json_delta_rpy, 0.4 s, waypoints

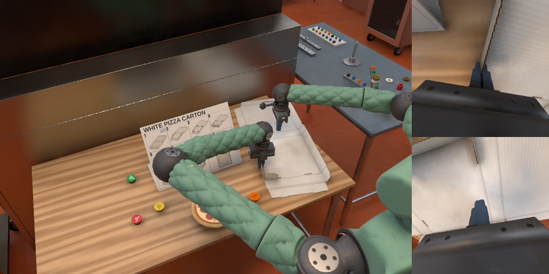R 907 13 905, 0 0 -100, 99 -11 0, 0. L 744 160 844, 0 0 -100, -10 -100 0, 2. Base. Camera -331 587 2023, 75 -12 -65, -22 -97 -6

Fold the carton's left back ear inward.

{"right": {"position": {"x": 20.7, "y": -95.8, "z": -3.0}, "rotation": {"roll": -0.1, "pitch": -0.2, "yaw": 0.4}}, "left": {"position": {"x": -0.1, "y": 4.5, "z": -5.9}, "rotation": {"roll": -13.1, "pitch": 1.4, "yaw": -0.4}, "grip": 0.00}, "base": {"forward": 0.0, "left": -0.1, "turn_left": -0.1}}
